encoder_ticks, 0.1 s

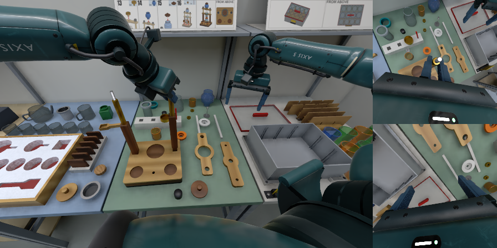R joints 116 72 -112 96 -82 92 -112, 440 -419 961, 0 0 -100, 70 71 0, 110. L joints 118 11 -99 98 -84 52 36, 447 -129 1058, 33 -49 -81, -83 -56 0, 15. Torso joints 337. Base. Head -23 42. Camera 106 -33 1271, 68 -29 -67, -39 -92 0
3367,2865,777,3140,1117,3096,768,110,3386,2171,920,3162,1095,2640,2455,15,337,0,0,2048,1784,2528

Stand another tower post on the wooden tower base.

3367,2865,777,3141,1117,3096,769,110,3382,2172,915,3168,1086,2634,2462,0,337,0,0,2048,1784,2528
